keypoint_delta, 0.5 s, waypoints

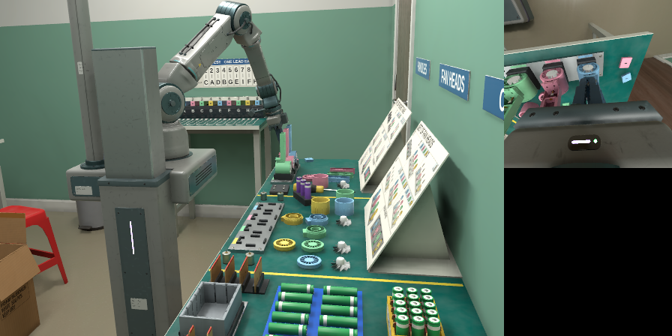R 106 375 1875, 25 97 8, 20 -14 97, 6. Base. Camera 1285, -1 24 97, 100 4 0

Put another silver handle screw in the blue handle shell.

R501507499502499507500500495 B500500500
